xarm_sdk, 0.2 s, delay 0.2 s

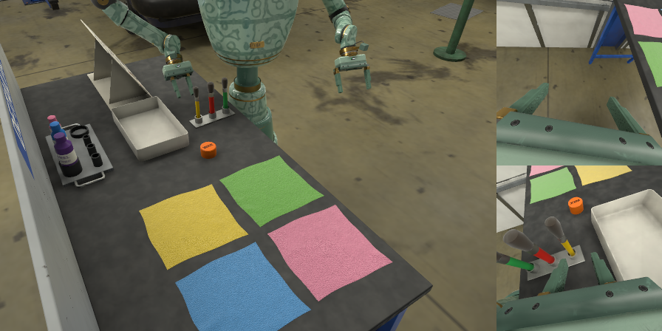R 182 -308 116, 71 14 -70, 20 -98 0, 44. L 381 328 158, 64 0 -77, 0 -100 0, 110. Base. Camera 1547 -421 885, -73 20 -65, 26 96 0
right.set_servo_cartesian([182.0, -307.6, 116.3, 179.7, -46.0, 11.5])
right.set_gripper_position(343)
left.set_servo_cartesian([381.4, 328.3, 158.2, -180.0, -40.0, 0.1])
left.set_gripper_position(850)
base.move(0.0, 0.0, 0.0)

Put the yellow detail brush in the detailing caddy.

right.set_servo_cartesian([198.8, -280.8, 99.0, 179.9, -45.7, 16.2])
left.set_servo_cartesian([381.6, 328.1, 158.2, -180.0, -40.0, 0.1])
